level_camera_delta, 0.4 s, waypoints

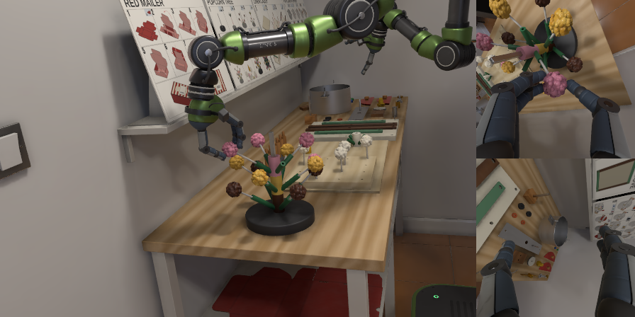R 486 199 1960, -44 52 73, -27 -86 44, 126, tips 0 -75 146, 12 74 147, -12 74 147. L -58 284 1038, 34 90 28, -78 44 -44, 30, tips 0 24 145, 12 -23 146, -12 -24 146. Base. Camera 507, -4 29 96, 99 12 0

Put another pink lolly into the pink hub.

R500500500499499499500i500500500m500500500 L508507503499499499485t500490497i500510497m500508498 B500500500
